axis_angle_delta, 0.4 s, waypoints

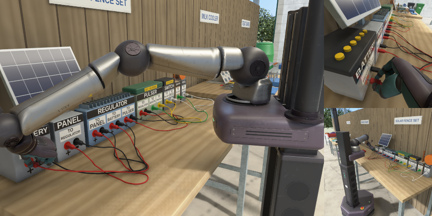R 685 194 58, 49 -22 -85, -40 -92 0, 1, tips 14 35 124, 16 58 125, 7 45 62, -10 43 56, -22 42 51. Base. Camera 175 799 425, 18 -94 -27, -98 -19 0

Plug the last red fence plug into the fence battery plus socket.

position: 1.5 -0.5 0.1; rotation: -0.08 -0.99 0.06 0.2; gripper: 0.0; thumb: 0.5 2.5 -1.1; index: 0.5 -2.7 -1.3; middle: 0.0 0.0 0.0; ring: 0.0 0.0 0.0; little: 0.0 0.0 0.0
base: 0.0 0.0 0.0
